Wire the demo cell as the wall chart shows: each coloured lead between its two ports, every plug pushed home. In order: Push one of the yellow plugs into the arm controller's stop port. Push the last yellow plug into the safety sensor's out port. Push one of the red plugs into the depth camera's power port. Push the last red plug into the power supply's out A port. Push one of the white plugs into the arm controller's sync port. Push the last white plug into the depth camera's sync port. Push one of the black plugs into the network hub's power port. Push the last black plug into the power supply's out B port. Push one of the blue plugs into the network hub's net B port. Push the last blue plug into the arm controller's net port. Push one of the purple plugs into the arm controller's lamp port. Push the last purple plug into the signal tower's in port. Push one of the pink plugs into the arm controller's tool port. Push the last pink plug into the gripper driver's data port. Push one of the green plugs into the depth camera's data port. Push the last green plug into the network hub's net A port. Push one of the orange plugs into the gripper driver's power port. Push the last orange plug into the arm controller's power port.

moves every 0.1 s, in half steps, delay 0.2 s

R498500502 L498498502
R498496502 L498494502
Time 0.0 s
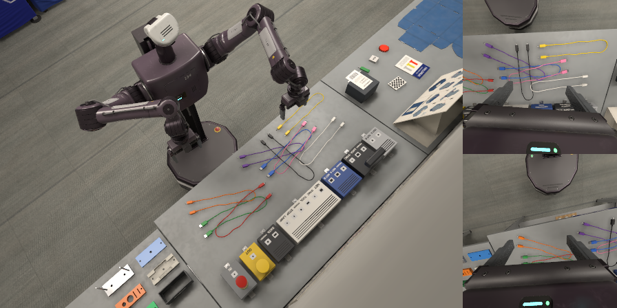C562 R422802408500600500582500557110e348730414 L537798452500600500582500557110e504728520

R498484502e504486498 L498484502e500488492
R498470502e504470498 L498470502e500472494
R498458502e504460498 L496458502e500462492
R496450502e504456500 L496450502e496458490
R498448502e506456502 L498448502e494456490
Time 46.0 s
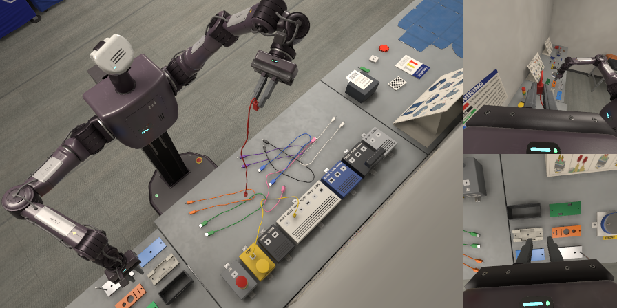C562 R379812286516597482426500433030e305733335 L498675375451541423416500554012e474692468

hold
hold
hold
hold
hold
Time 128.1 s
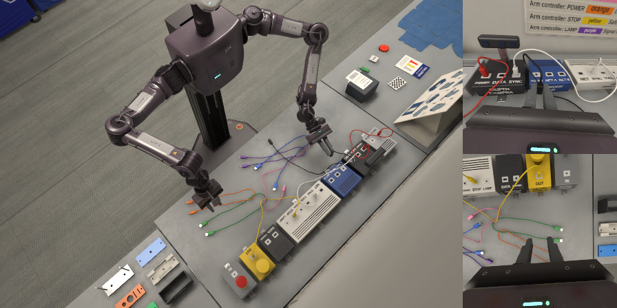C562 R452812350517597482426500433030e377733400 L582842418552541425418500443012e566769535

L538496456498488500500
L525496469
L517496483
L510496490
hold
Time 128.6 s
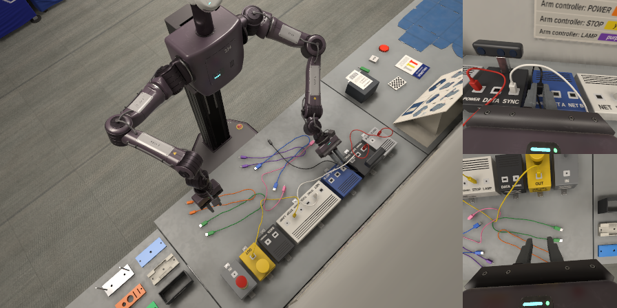C562 R452812350517597482426500433030e377733400 L593842406561540432425501434012e562774522

L500500500
L500500502500498500500
hold
hold
hold
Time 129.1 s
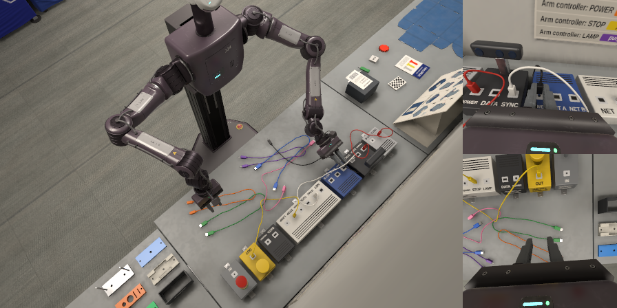C562 R452812350517597482426500433030e377733400 L594843405561541432426501433012e562774521

hold
L498496500
hold
hold
hold
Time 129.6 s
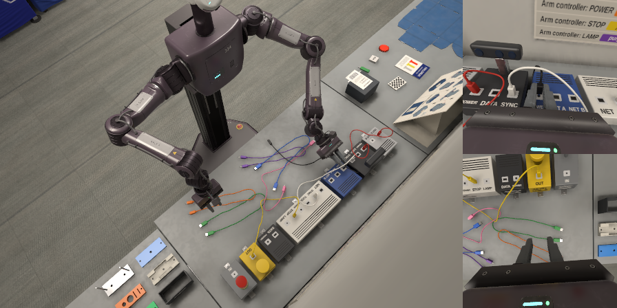C562 R452812350517597482426500433030e377733400 L594842405561541432426500433012e562774520

L502504502502500504500
L502512502504500506500
L500518504504500504500
L500518504
L500522502
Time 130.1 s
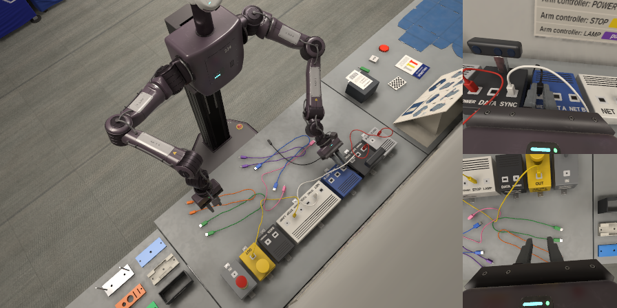C562 R452812350517597482426500433030e377733400 L594844404560543433426500433012e562774520

L500526502
L500526502502502502500
hold
L500514502
L500508502
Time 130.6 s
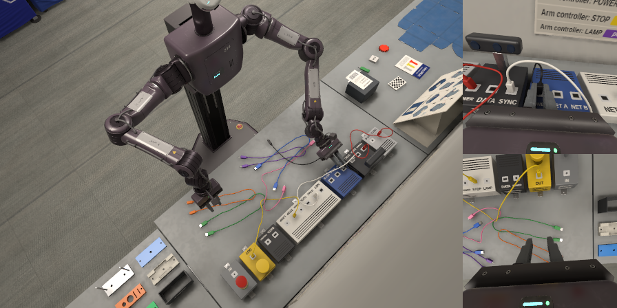C562 R452812351517597482426500433030e377733400 L594846405560542432426499433012e560776519

hold
L500506502
hold
hold
hold
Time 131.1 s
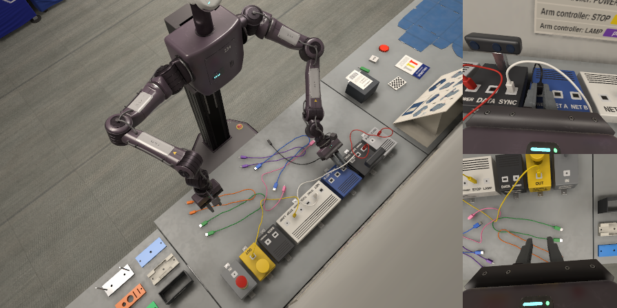C562 R452812351517597482426500433030e377733400 L594846404560543433425500433012e561776519

hold
hold
hold
hold
hold
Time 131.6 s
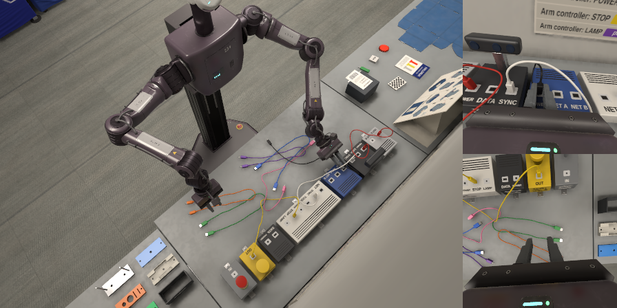C562 R452812351517597482426500433030e377733400 L594846404560543433425500433012e561776519

hold
hold
hold
hold
hold
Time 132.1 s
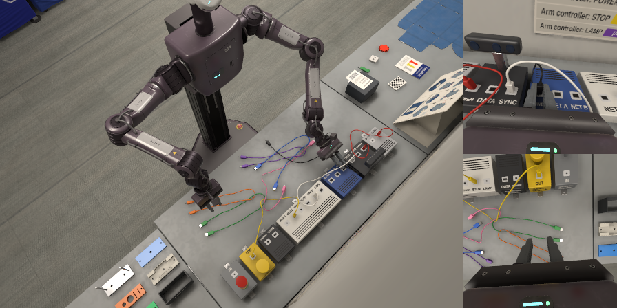C562 R452812351517597482426500433030e377733400 L594846404560543433425500433012e561776519

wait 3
L500512502500500500500
L500518502
L500520502500500500500
hold
L500514502
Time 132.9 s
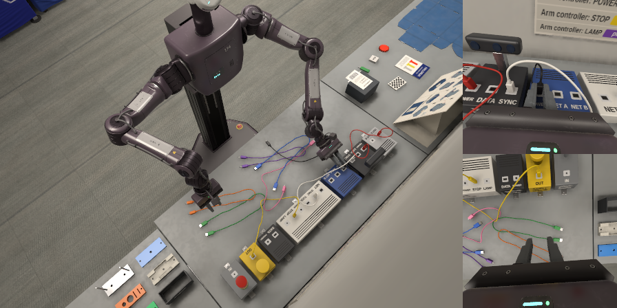C562 R452811351517597482426500433030e377733400 L594846405561542432426500433012e560776519

L500508502
hold
hold
hold
L500508502502502500515
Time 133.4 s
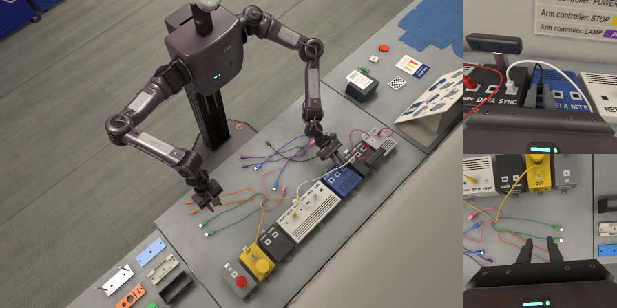C562 R452812350517597482426500433030e377733400 L594846405561542432426500433012e561776519

L500508502502502500514
hold
hold
hold
hold
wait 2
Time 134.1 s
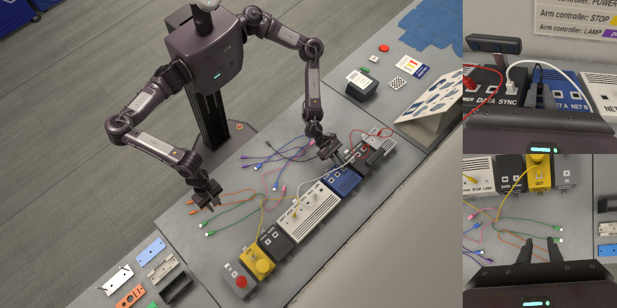C562 R452812351517597482426500433030e377733400 L594846405561542432425500433012e561776519

L502502500500500502500
hold
L494492510
L485482519502500502500
L475472531506500504500
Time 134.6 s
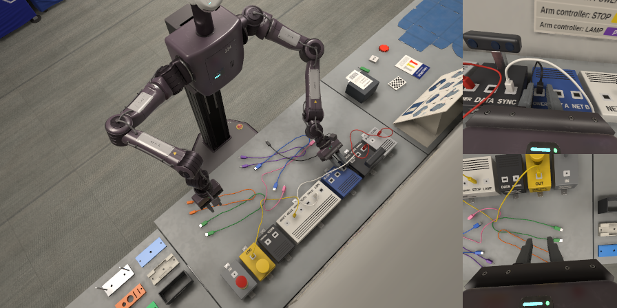C562 R452812350517597482426500433030e377733400 L594847404560543432425500434026e561776519

L460460542510502508500
L444460548517502515500e520470545
L432468545525502521500
L422478541531502525500
L418488540535504528500
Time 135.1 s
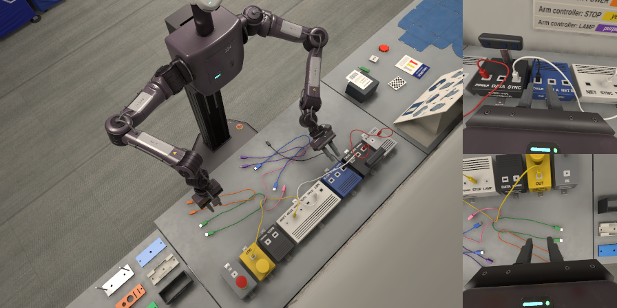C562 R452812351517597482426500433030e377733400 L583839414555555437424500435026e565770529

L416494540537504530500
L416498540539504530500
L414502540539504532500e483504433
L414504540539502532500e487482427
L414508542541502530500e487468425
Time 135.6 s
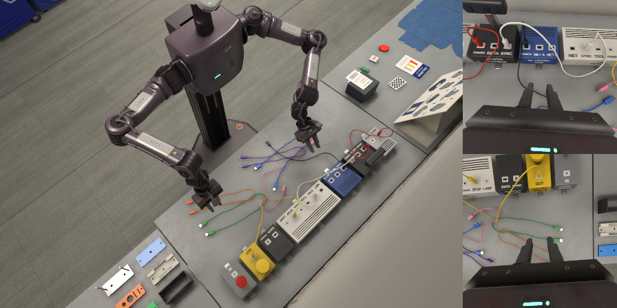C562 R452812350517597482426500433030e377733400 L560836425534584458421501438026e564773527

L412512542541502530500e487454427
L412516542541502530500e485440427
L416520542541502530500e481444433
L416522544539504530500e473458433
L414526542539504530500e465468432
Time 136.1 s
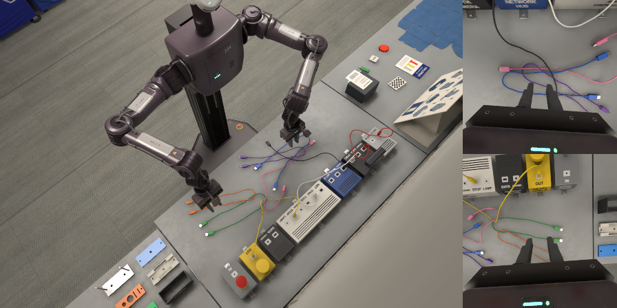C562 R452812350517597482426500433030e377733400 L536840435508599492419501441026e561763509

L416528540539502528500e457482432
L420530538537502526500e453494438
L437526531529504521500e456496448
L457516520519502515500e466492464
L477510513510500508500e479494477
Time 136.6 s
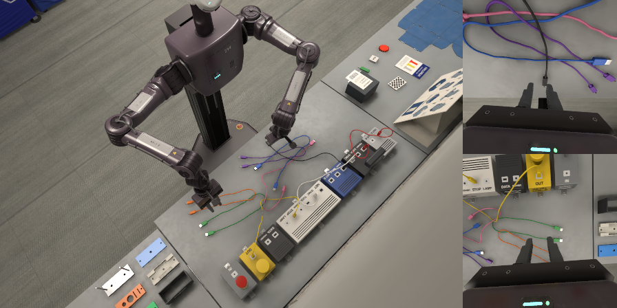C562 R452812350517597482426500433030e377733400 L514848446483595527417501444026e552756492

L492508508504500504500e487494487
L500504506e492496492
hold
hold
hold
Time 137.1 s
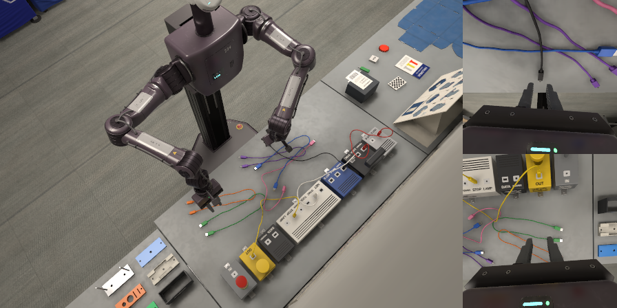C562 R452812350517597482426500433030e377733400 L510850448478591534417500444026e547754487

L500510502
L500524504e489504487
L500536504e485506487
L500540502498498500500e487514487
L500532504
L498520504500498500474
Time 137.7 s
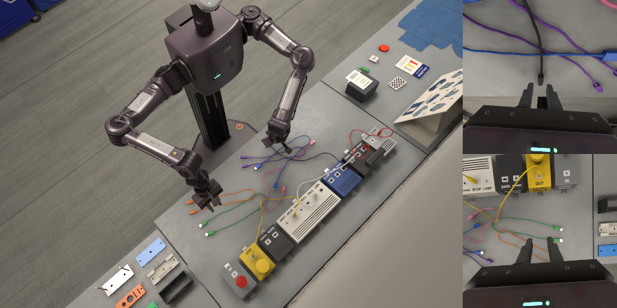C562 R452812350517597482426500433030e377733400 L510855448478591534417500444026e546755486

hold
L500502502
hold
hold
L500498504
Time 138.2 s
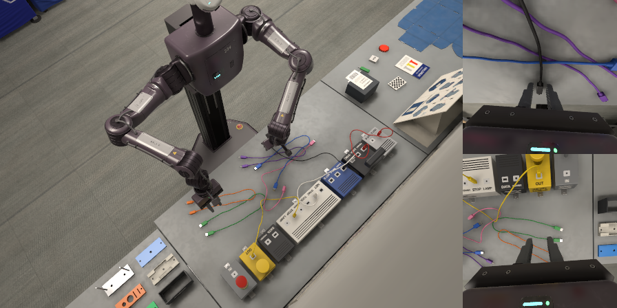C562 R452812350517597482426500433030e377733400 L510860448477591534418500443026e544757485

hold
hold
L500494502498500500500
L500478502494500498500
L504460504490500494500
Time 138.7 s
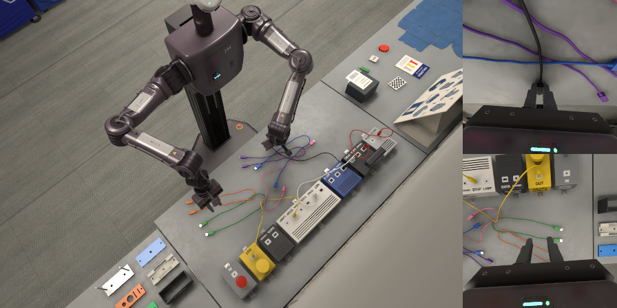C562 R452812350517597482426500433030e377733400 L510860448477591533418500443012e544757485

L528450507485498487500
L556448509479498483500
L588458510473498481500
L612472511469498479500
L622480514469496477500
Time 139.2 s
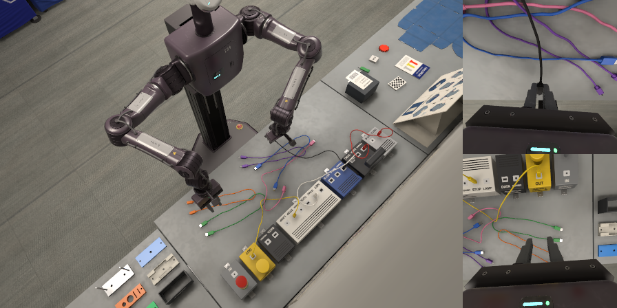C562 R452812350517597482426500433030e377733400 L518849448487597519418501442012e553749493

L622480514469496477500
L620482513469498477500e532480588
L620484513469498477500e524480587
L619486515469498477500e520494593
L619486515469496475500e514502593
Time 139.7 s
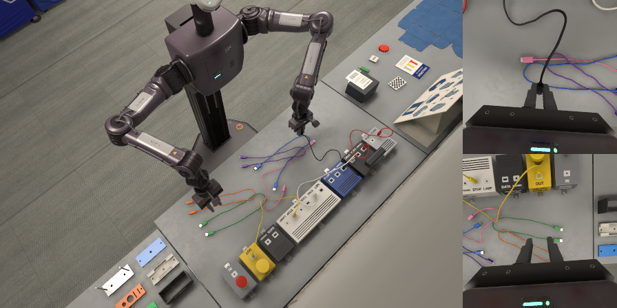C562 R452812350517597482426500433030e377733400 L552844451509599489420500440012e566741518

L621488516469496475500
L619492515469498477500e502522590
L619494515469498477500e496534588
L619496515469496475500
L616498511469496475500
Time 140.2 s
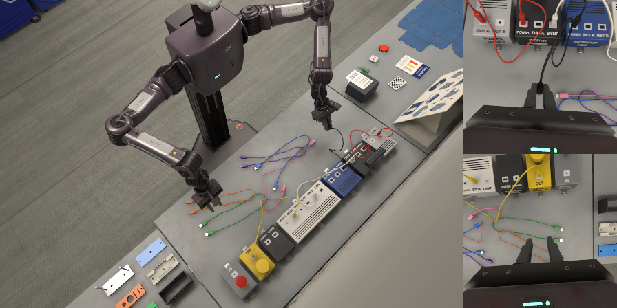C562 R452812350517597482426500433030e377733400 L585841454531587462422500438012e570742544

L610498507469498475500e490536538
L598500496469498475500
L585502484471498477500
L570502467473498477500
L556502454475498477500
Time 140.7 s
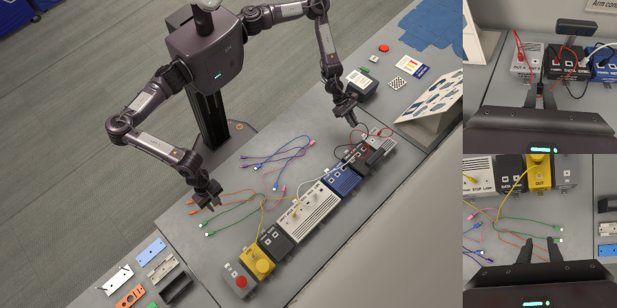C562 R452812351517597482426500433030e377733400 L616841456550564442424500435012e568751558

L544502448477500481500
L536502450481500485500
L528500459488500491500
L519500471
L511498480498500500500
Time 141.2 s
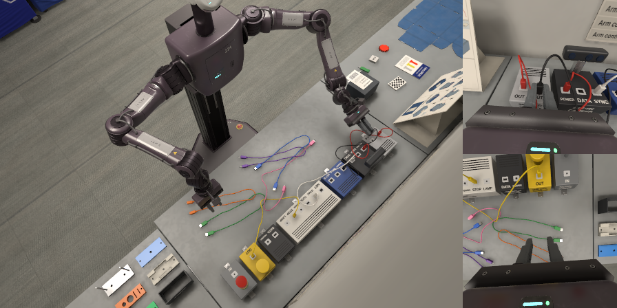C562 R452812350517597482426500433030e377733400 L631842444561542432425501433012e569760546

L505500488
L500502496
L498502500
hold
hold
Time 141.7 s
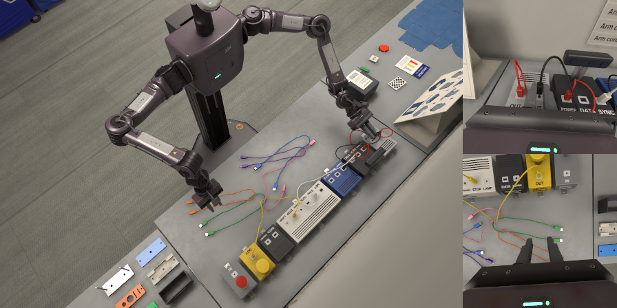C562 R452812351517597482426500433030e377733400 L633842440561541432425500433012e568763541

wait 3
L498500500
hold
L498498502
hold
hold
L500504502
L500512502502500502500
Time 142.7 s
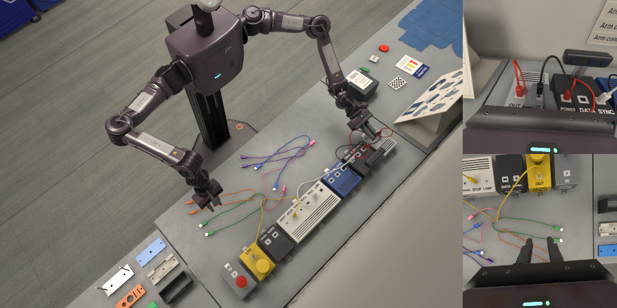C562 R452812351517597482426500433030e377733400 L633842440561541432425500433012e568763540

L498516502
L498518502
L498522502
L498524502
L500524502
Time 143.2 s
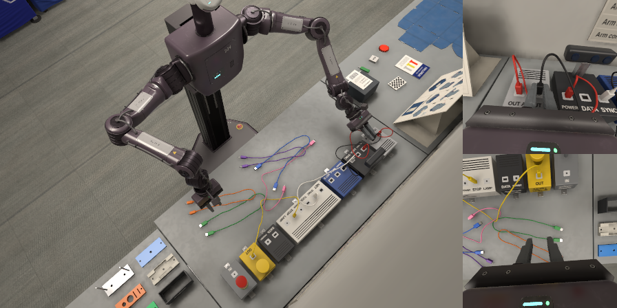C562 R452812351517597482426500433030e377733400 L633845440561541432426500433012e568765539

hold
L500510502
L500506502
L498504502
Le500496490
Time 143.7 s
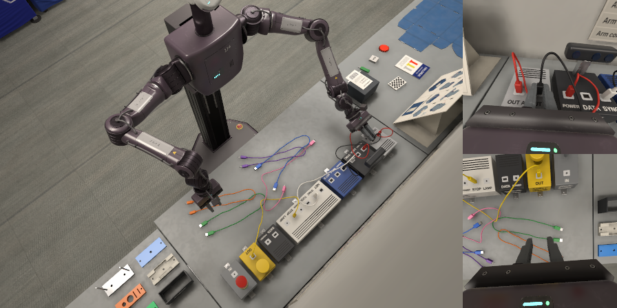C562 R452812351517597482426500433030e377733400 L633846440561541432426500433012e567766538

hold
hold
L498504502502500500514
hold
hold
hold
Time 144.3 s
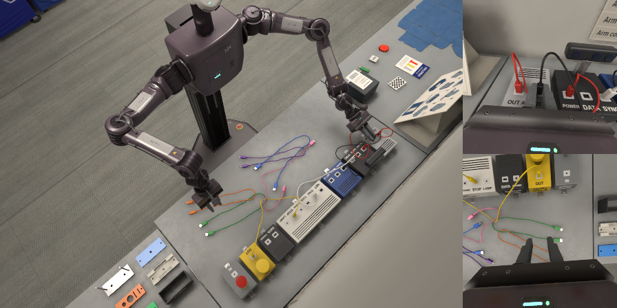C562 R452812351517597482426500433030e377733400 L633846440561541432426500433012e568765538

hold
hold
R500498504 L498494504
R505504512502494502500 L489486514500500502500
R513510525502486506500 L479476525502500502500
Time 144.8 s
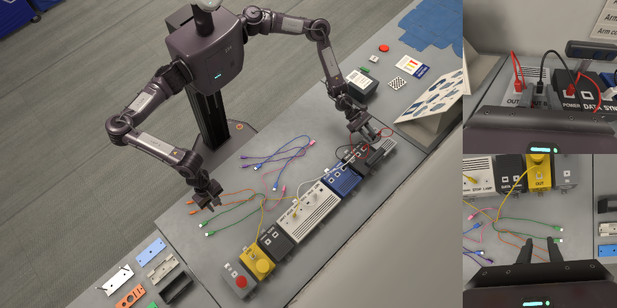C562 R452812350517597482426500433030e377733400 L633847440561542432425500433026e568765538

R524520543504474510500 L468460543506500504500
R533530558507462516500 L457448556510500508500
R541534566509456518500 L455444570519500519500
R543536570507456518500 L455444576531500529500
R543538572507456518500e585482482 L454444580537500534500
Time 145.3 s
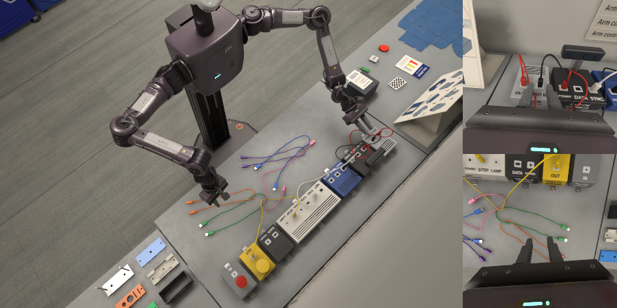C562 R458816359512599488441497420030e384731397 L626839448559547435426500433026e569756551

R543538572507454520500 L454444584539502534500
R545538572505454520500 L454444584539500534500
R545538572503456518500 L454444584538498536500
R545538572501456518500 L456444584538498536500
R543538572501456520500 L458448580537500534500e505470482
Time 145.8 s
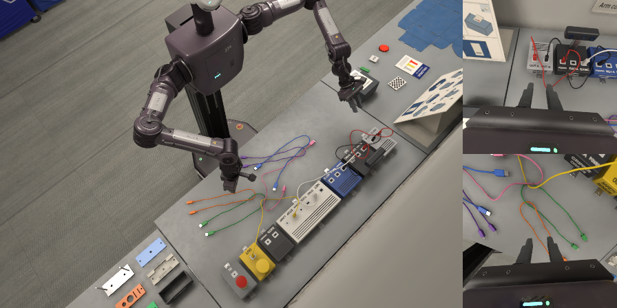C562 R470827378496600496481495402030e407727393 L614824470540580455425500434026e564744570

R543538572499456520500 L465458560529500525500e507474478
R545538572499454520500 L478472539519498517500e507480478
R545540572497454520500 L487486519
R545540574495456520500 L494494508504500502500
R543538572495458518500e611524565
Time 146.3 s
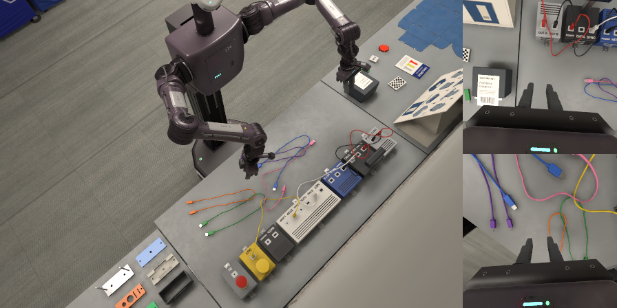C562 R484838398479597491525496403030e437730396 L605812488518596479426500433026e563739570

R539534566495460518500e599526571
R528526547495470512500
R517516529498482506500
R505510512498492502500
R498506502
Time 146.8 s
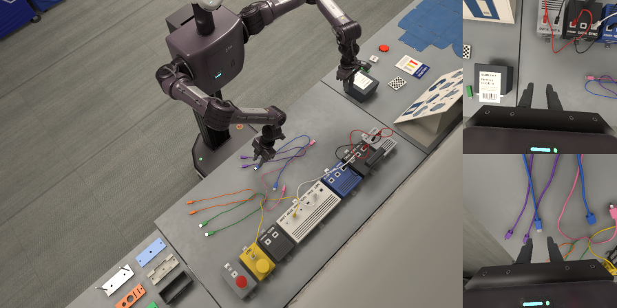C562 R495848416468592477559500419030e464737412 L605812489517597481426500433026e564738570

R496504500500500500500
hold
hold
hold
R498508500
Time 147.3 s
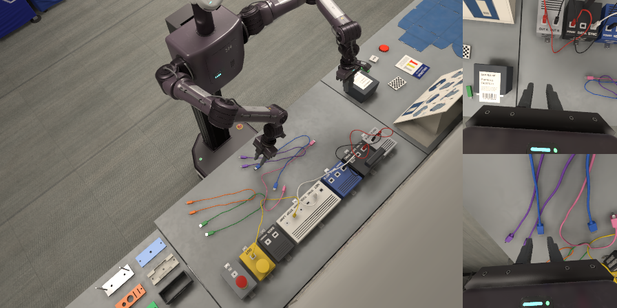C562 R496850418468591475562500422030e466738414 L604812489517597481425500433026e564738569

R498520500
R498532498
R500538498
R498532498
R498520500
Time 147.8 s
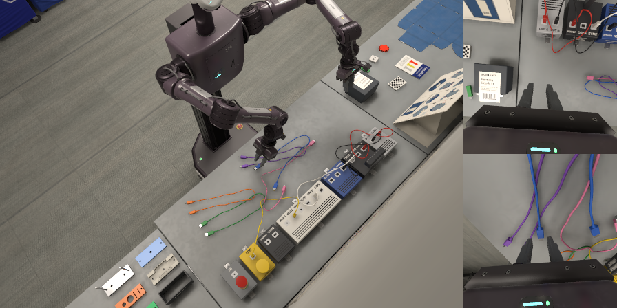C562 R496854417468591475562500422030e467742415 L605812489517597481426500433026e564738569

R498508500500500498500
hold
hold
R496498500500500500470
hold
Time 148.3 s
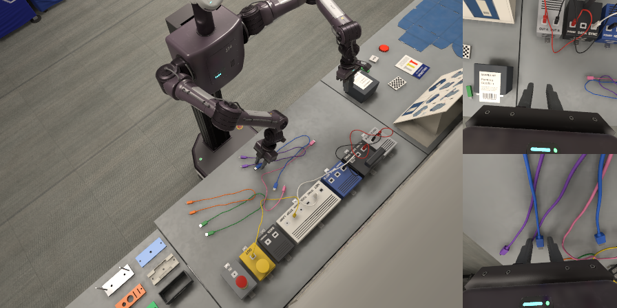C562 R497860417468591475562500422030e468745416 L605812489517597481426500433026e564738569

hold
hold
hold
hold
hold
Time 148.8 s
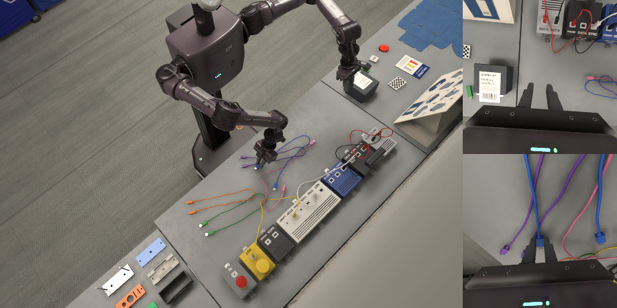C562 R497859417468591475562500422015e468745416 L605812489517597481426500433026e564738569

hold
R498478500504502494500
R500454500507506488500
R510424500511512480500
R520402505517516473500
R532388507520518465500
R538384510520518461500
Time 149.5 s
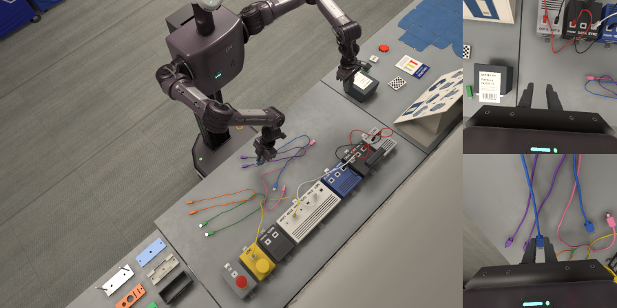C562 R499847417478596483557498418015e461737410 L605812489517597481426500433026e564738569

R542382512520520459500
R540382510520520461500e411462474
R536382510518518461500
R532382509516518463500
R526380507514518465500
